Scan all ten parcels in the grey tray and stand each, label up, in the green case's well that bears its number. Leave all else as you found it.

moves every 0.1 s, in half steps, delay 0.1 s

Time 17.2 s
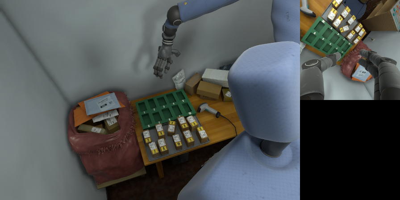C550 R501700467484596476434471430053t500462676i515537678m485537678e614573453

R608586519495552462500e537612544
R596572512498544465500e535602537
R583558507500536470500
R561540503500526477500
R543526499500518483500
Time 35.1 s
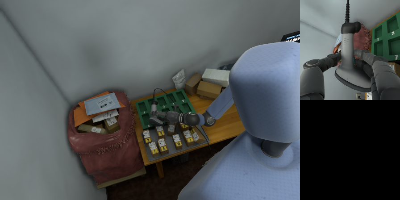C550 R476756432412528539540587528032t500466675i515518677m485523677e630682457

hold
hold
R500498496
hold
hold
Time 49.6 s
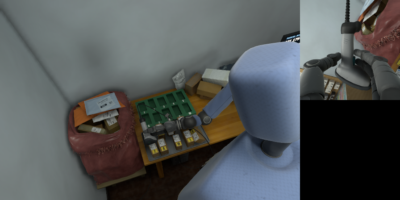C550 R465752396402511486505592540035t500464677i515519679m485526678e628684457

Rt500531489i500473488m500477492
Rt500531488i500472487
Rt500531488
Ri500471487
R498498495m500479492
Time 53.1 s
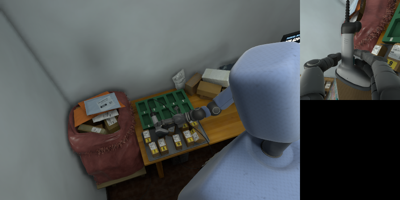C550 R482757411405530494525587542032t500466676i515518678m485523677e648673455

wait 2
Rt500525492i500476490m500483494
Rt500519495i500481492m500488496
Rt500513497i500485494m500492498
Rt500509498i500488495m500495498
Rt500508498i500489496m500497499
Rt500506499i500490497m500498499
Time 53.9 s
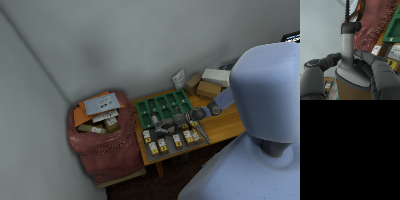C550 R482757411405530494525587543033t500465677i515519678m485524677e648673455

Rt500505499i500491497
Ri500492498m500498500
Rt500505499i500493498m500498500
Rt500504499
Ri500494498
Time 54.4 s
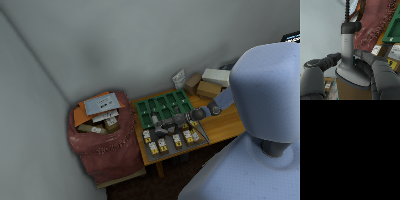C550 R482757411405530494525587543035t500464677i515519679m485526678e648673455

Rm500498499
Rt500505499i500492497m500496499
Rt500510498i500488496m500492498
Rt500516496i500484494m500488496
Rt500517495i500483494m500488496
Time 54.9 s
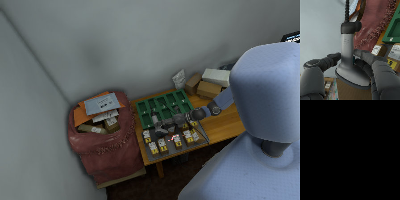C550 R482757411405530494525587543033t500465677i515518678m485523678e648673455

Rm500491497
Rm500491497
Rt500516496
hold
R502496490
R503496482500498500500
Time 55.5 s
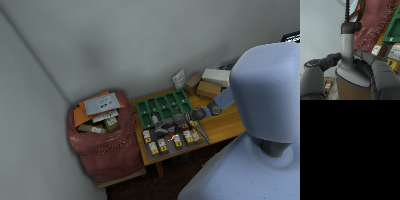C550 R482757410405530494525587543033t500465676i515519678m485523677e648673455

R505498476
R505496474500498500500
R508496479500496500500
R512494490
R527492519503496503500
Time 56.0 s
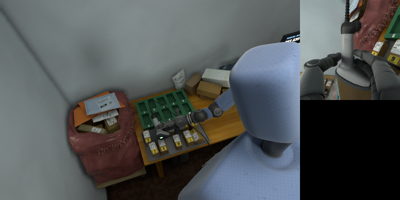C550 R484756406405530492524587543033t500465677i515519678m485523677e650673454

R541488550506494507500e552464487
R551486570508494507500e561456484
R553484575507494509500e559456484
R553486575507494509500
R549484569507492509500
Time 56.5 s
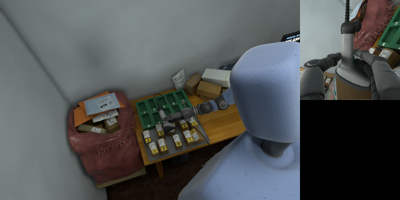C550 R496753423404524488515586549033t500465677i515519678m485523677e664664450

R538490553506494507500
R522492532505498504500
R510494514
R505494508502500501500
hold
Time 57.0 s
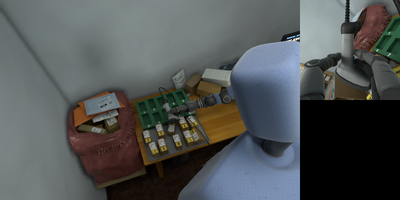C550 R503752432403521487511585552033t500465677i515519678m485523677e670661447

R502496501
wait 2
R499498497
hold
Rt500514497i500486495m500492498
Rt500511498i500488496m500495499
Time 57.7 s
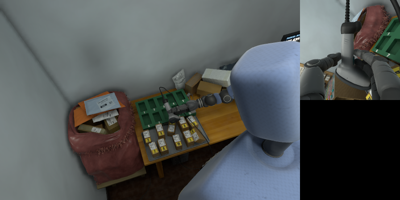C550 R503752432403521487511585552033t500465677i515519678m485523677e670661447

Rt500508499i500490497m500496499
Rt500507499i500491497m500497499
Rt500506499i500492497m500498499
Rt500505498m500499499
Rt500505499i500493498
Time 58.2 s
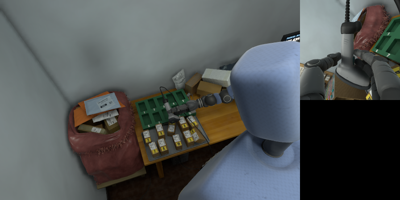C550 R503752432403521487511585552035t500464677i515519678m485525678e670661447

Rt500504499
Ri500494498
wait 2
Rt500508499i500490497m500495499
Rt500513497i500486495m500490497
Rt500517495i500483494m500487496
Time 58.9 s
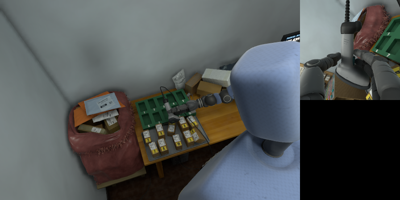C550 R503752432403521487511585552034t500465677i515519678m485525678e670661447

Rt500517495m500489496
Ri500483493m500491497
hold
Ri500482493
hold
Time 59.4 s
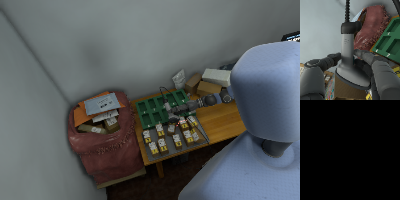C550 R503752432403521487511585552033t500465677i515518678m485523677e670661447

R499496497502498501500
R498496506
R495496513
R492498516
R491498518501500498500
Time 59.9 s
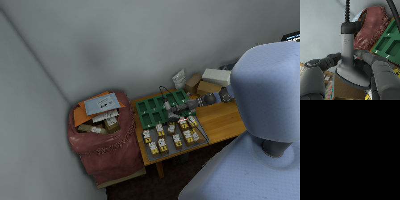C550 R502752435403521486511584553033t500465677i515518678m485523677e669661448

R495496519e492492505
R501496520503498497500
R528498504505490493500
R553498490504484489500e542472479
R555498484503486491500e548478475
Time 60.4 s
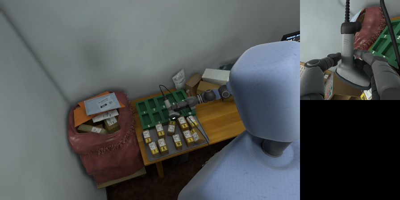C550 R507752438405526481512583555033t500465677i515518678m485523677e673656447

R539498487503488493500e536490479
R520498492502492494500
R510498495
R503498497501498498500
R503498497
